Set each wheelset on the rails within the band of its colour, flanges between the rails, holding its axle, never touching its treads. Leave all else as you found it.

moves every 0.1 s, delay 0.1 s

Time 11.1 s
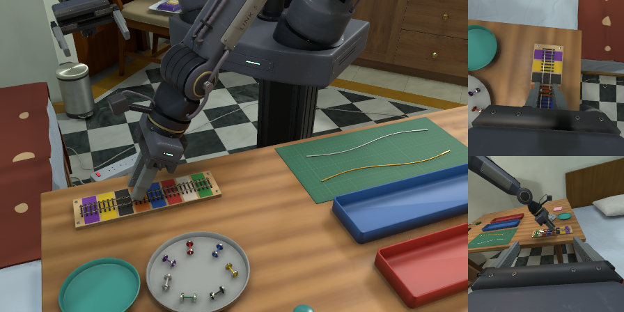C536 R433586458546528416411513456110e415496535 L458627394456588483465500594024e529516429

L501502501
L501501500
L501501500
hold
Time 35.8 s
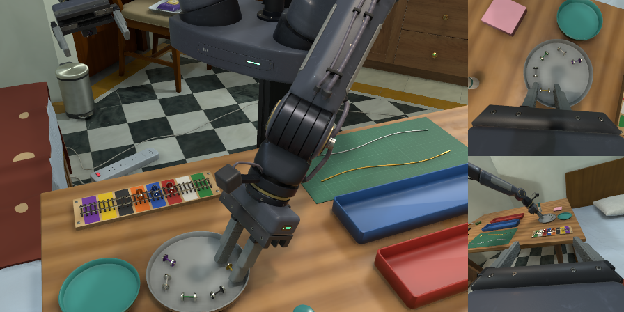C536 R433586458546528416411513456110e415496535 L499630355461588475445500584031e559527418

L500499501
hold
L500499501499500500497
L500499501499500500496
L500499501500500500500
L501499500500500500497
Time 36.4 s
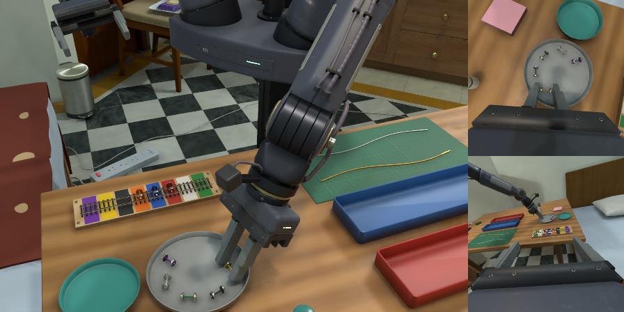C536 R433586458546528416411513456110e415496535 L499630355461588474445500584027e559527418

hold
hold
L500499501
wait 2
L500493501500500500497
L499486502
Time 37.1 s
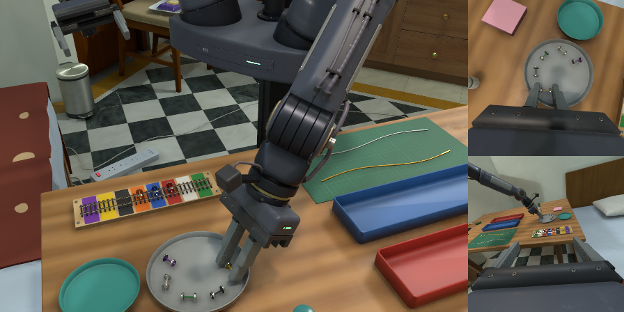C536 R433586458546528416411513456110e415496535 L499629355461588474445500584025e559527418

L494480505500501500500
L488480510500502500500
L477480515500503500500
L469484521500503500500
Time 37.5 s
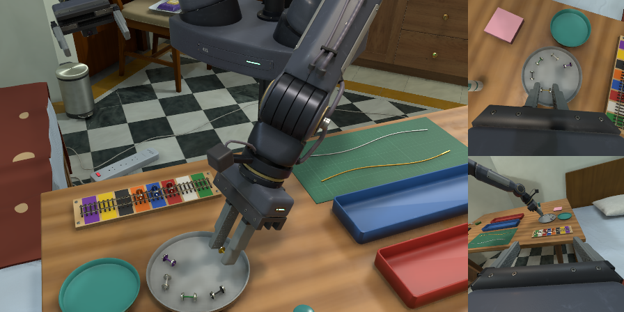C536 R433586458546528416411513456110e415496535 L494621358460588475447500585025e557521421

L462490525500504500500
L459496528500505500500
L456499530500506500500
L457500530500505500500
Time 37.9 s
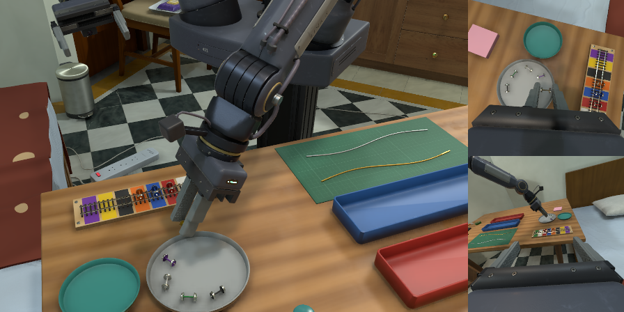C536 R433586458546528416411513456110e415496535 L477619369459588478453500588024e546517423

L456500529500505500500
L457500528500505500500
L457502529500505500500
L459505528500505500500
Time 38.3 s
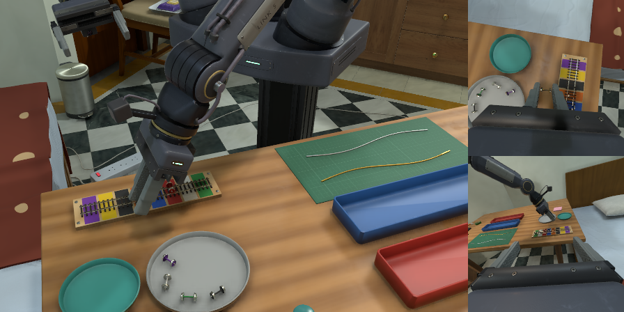C536 R433586458546528416411513456110e415496535 L459620380457588481460500591024e533517427

L464509525500505501500
L471511520500504501500
L482512512
L491511507500501500500
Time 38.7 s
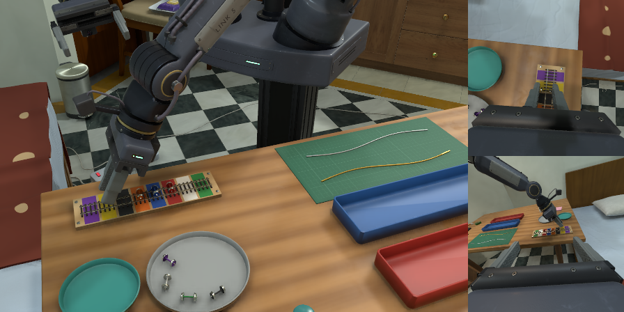C536 R433586458546528416411513456110e415496535 L446624389456588483465500593024e523521429

L497507503
hold
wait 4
L502499500
hold
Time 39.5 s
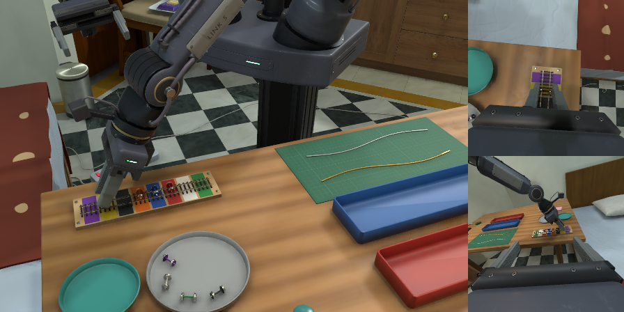C536 R433586458546528416411513456110e415496535 L445626389456588484465500594024e522522428

hold
hold
L500501501500500500496
L500503501500500500508
L500504501
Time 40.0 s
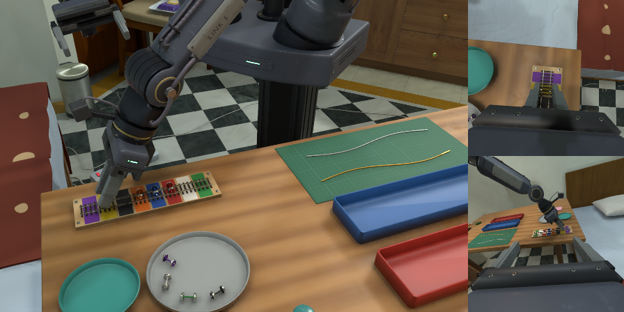C536 R433586458546528416411513456110e415496535 L445627389456588484465500594024e522522428

L501503501
L501502501
L501501500
L501501500
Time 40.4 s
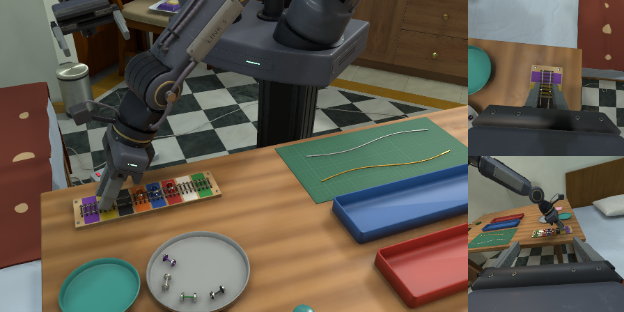C536 R433586458546528416411513456110e415496535 L445628389456588484465500594025e522523428

hold
hold
L501499500
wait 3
L501499501500500500510
L501499501500500500506
hold
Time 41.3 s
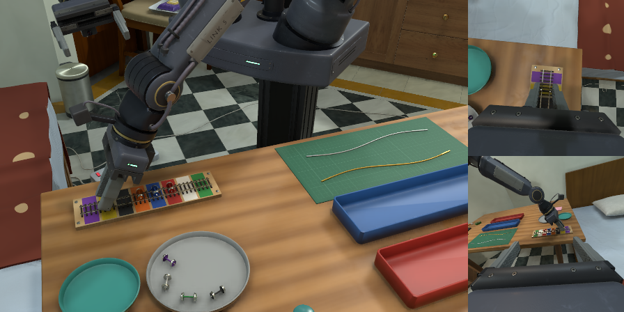C536 R433586458546528416411513456110e415496535 L445628389456588484465500594029e522523428

hold
hold
hold
hold
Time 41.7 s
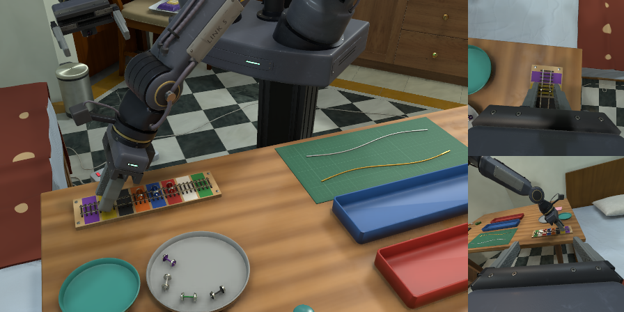C536 R433586458546528416411513456110e415496535 L445628389456588484465500594031e522523428

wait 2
L501494500500500500540
L501488499
L503482497500498499500
L506480495502496498500
L510483489503493495500
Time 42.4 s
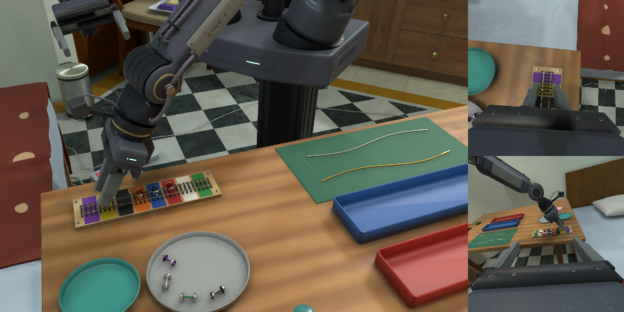C536 R433586458546528416411513456110e415496535 L446624389457589484464500593031e522521429

L514489485505491493500
L516495481506488492500
L518499480507487491500
L519500479507487490500
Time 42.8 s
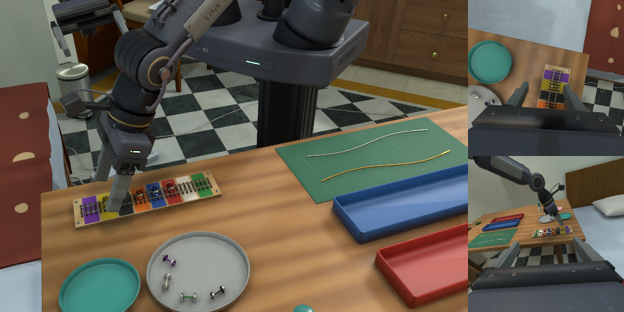C536 R433586458546528416411513456110e415496535 L452619382468594485450497587071e521520430

L519500479507487491500
L519499479507486491500
L520501479506487490500
L519502479506487490500
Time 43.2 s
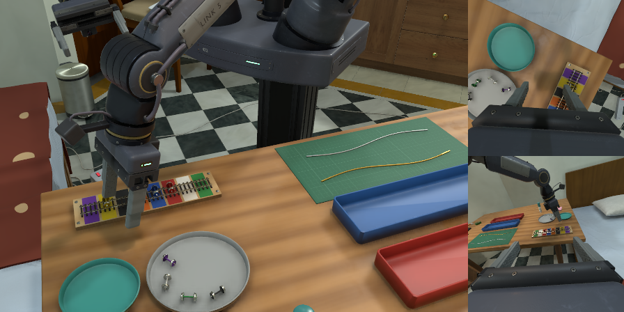C536 R433586458546528416411513456110e415496535 L459619373484598491434496575071e517527429

L519504480506487491500
L517507483506489492500
L513511487505491494500
L508513492503494496500
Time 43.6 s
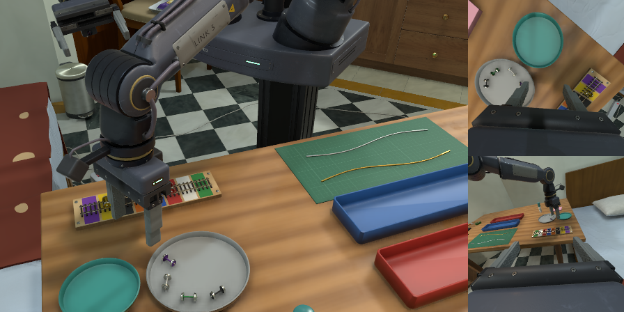C536 R433586458546528416411513456110e415496535 L466622365497600498423499563071e514543426

L505512496501497498500
L503507499500499499500
hold
hold
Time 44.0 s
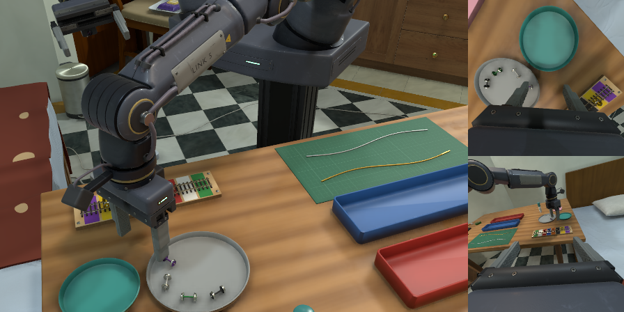C536 R433586458546528416411513456110e415496535 L468626363500600500420500560071e513550425

hold
L505502506
L508504510
L509504510
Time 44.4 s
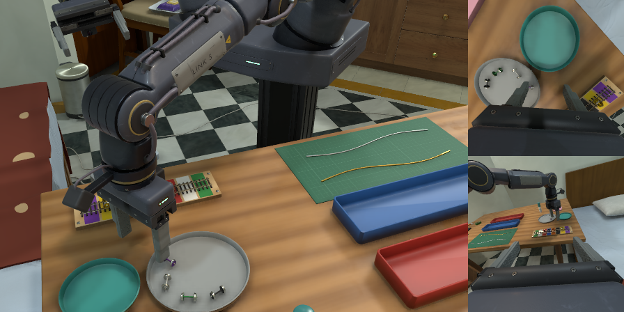C536 R433586458546528416411513456110e415496535 L469627364500600500420500560071e514545425

L506505508
L503504504
L501504502
L501503501
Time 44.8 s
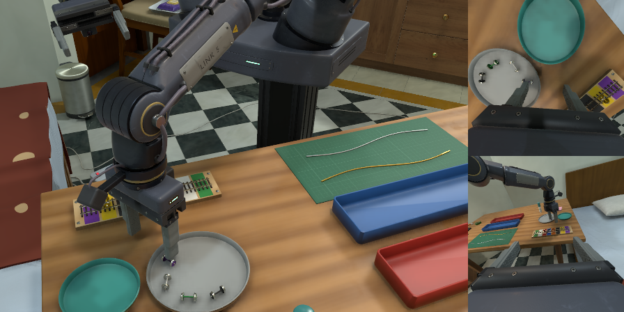C536 R433586458546528416411513456110e415496535 L470629367500600500420500560071e515542425

L501503501
L502501502
L503500503
L504500504
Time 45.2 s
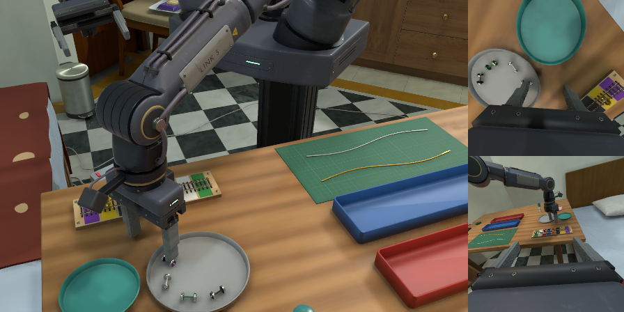C536 R433586458546528416411513456110e415496535 L470630367500600500420500560070e515541425

L504500505
L504500504
L503500503
L502500502
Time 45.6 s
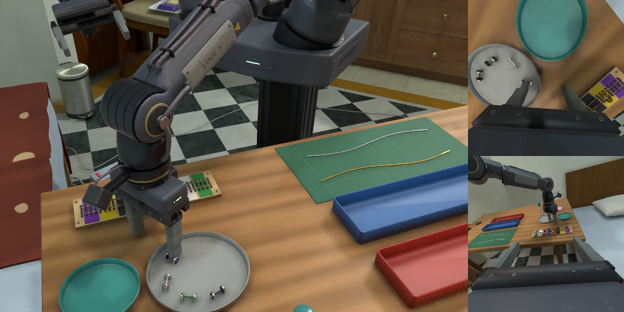C536 R433586458546528416411513456110e415496535 L472630369500600500420500560070e516539426

hold
L501499501
L501496501
L501492501
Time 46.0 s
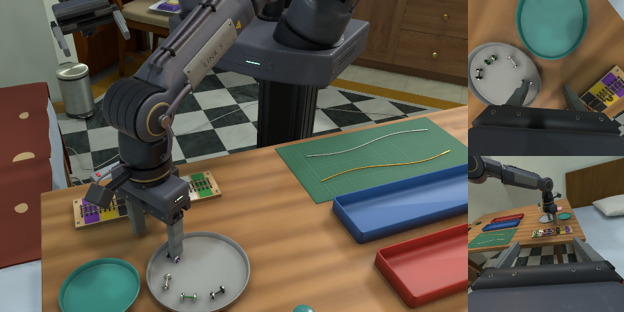C536 R433586458546528416411513456110e415496535 L472630369500600500420500560071e516538426

L500489501
L500492501
hold
hold
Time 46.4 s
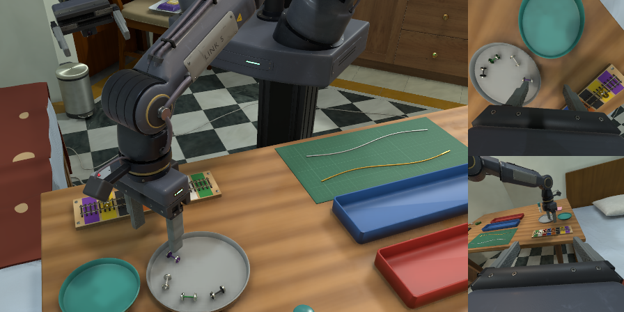C536 R433586458546528416411513456110e415496535 L472627369500600500420500560071e516537426

hold
L502496499498500502460
L504493496495500504500
L505493493492500506500
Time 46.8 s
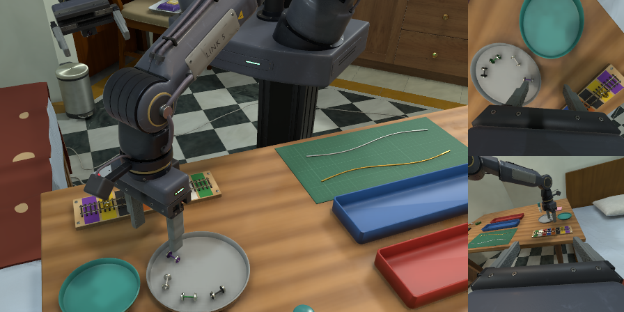C536 R433586458546528416411513456110e415496535 L472626368497600497420500560071e518533426

L507496492490500508500
L508498491488500509500
L509498490487500510500
L508498490486500510500
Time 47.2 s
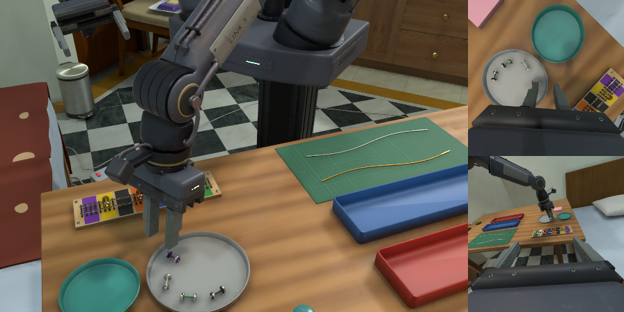C536 R433586458546528416411513456110e415496535 L475625364485597481420500560031e524524427

L508498490487500510500
L507498491489500509500
L506499493491500507500
L504501496494500505500
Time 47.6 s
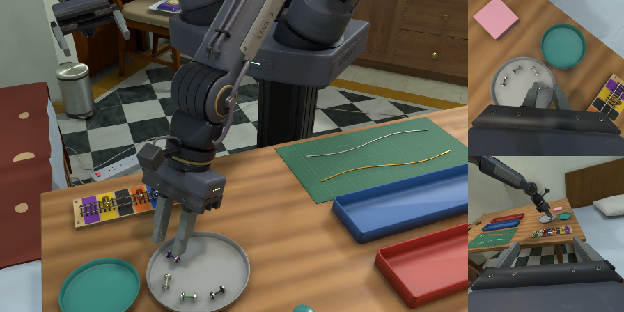C536 R433586458546528416411513456110e415496535 L477624360475591467420500560031e528519427

L502503498496500503500
hold
L501501501
hold
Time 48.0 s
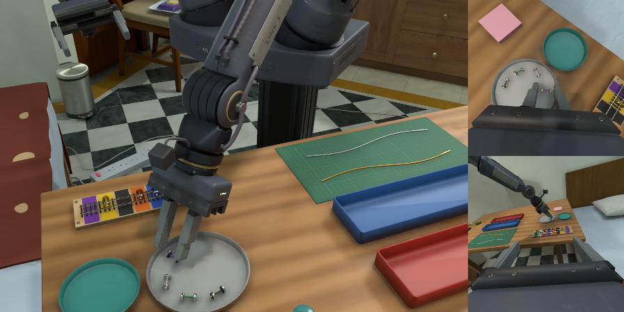C536 R433586458546528416411513456110e415496535 L478626360472588462420500560031e529519427

hold
L501500500
L501502500
L501504501
L501505501
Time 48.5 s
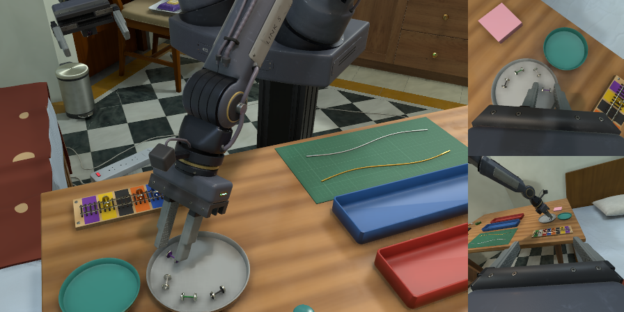C536 R433586458546528416411513456110e415496535 L478626360472588462420500560031e529520427

L501505501
L500505501
L500504501
L500503501
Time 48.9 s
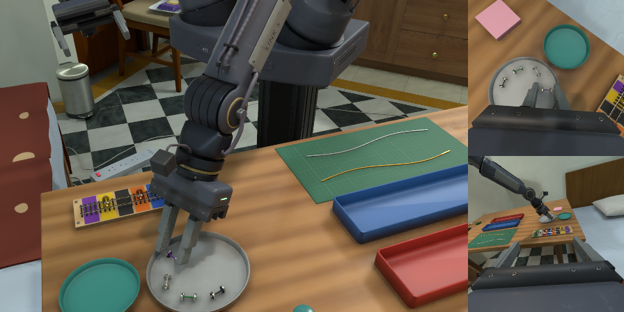C536 R433586458546528416411513456110e415496535 L478629360472588462420500560031e528521426

hold
L500501501
L500502501
hold
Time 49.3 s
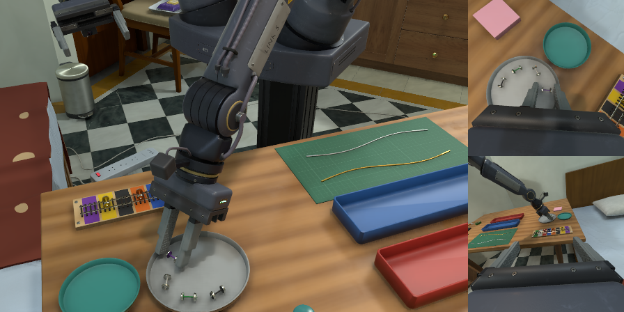C536 R433586458546528416411513456110e415496535 L478630360472588462420500560030e528522426

hold
hold
hold
hold
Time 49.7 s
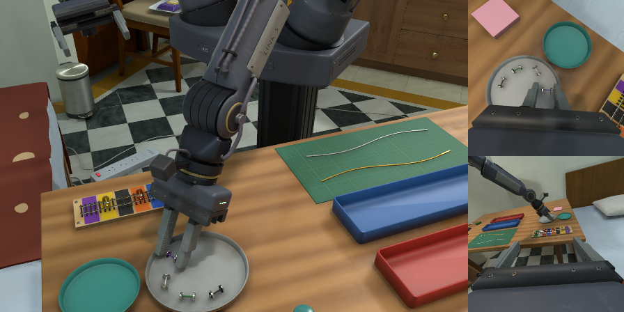C536 R433586458546528416411513456110e415496535 L478630360472588462420500560031e528522426

L501499500500501500497
hold
hold
hold
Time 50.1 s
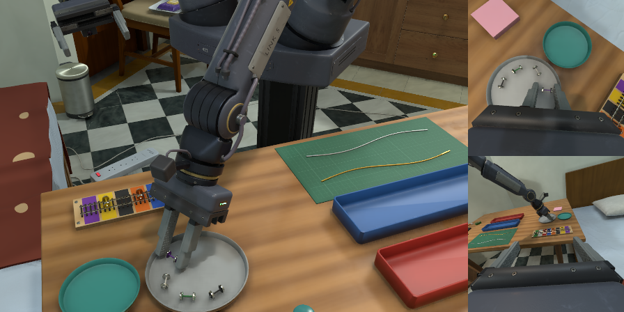C536 R433586458546528416411513456110e415496535 L478630360471588463420500560031e529522425

hold
L501499501500500500497
hold
L500499501500500500497
